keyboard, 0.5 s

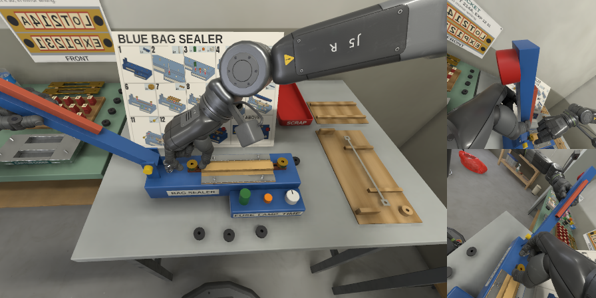R -63 332 230, 0 100 -1, -99 0 -13, 17, tips 15 24 125, 15 70 125, 6 43 74, -10 40 66, -22 39 60. L -291 204 246, 98 17 4, 4 0 -100, 16, tips 15 -25 124, 15 -66 126, 6 -45 62, -10 -43 55, -22 -41 51. Base. Head -4 40. Camera 447, 1 77 64, 100 -1 0

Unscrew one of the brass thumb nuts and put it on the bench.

R> a3 f11 w19 e15 L> x15
